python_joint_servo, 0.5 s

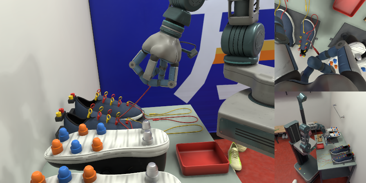R joints 24 -116 2 120 22 37 -39, 301 319 232, 28 32 -90, -44 88 17, 84, tips 0 -126 136, 7 0 130, 0 -23 99, -8 0 132. Torso joints 572. Base. Camera -122 708 433, 72 -60 -34, -66 -75 -7
arm.servo_j([0.421, -2.031, 0.033, 2.089, 0.381, 0.654, -0.676])
arm.gripper.move(0.084)
arm.move_thumb(0.000, -0.126, 0.136)
arm.move_index(0.007, 0.000, 0.130)
arm.move_middle(0.000, -0.023, 0.099)
arm.move_ring(-0.008, 0.000, 0.132)
torso.move(0.572)
base.move(0.000, 0.000, 0.000)

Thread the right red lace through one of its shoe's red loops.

arm.servo_j([0.456, -2.034, -0.011, 2.190, 0.260, 0.743, -0.657])
arm.move_thumb(0.000, -0.126, 0.135)
arm.move_index(0.002, 0.000, 0.125)
arm.move_middle(0.000, -0.024, 0.099)
arm.move_ring(-0.002, 0.000, 0.126)
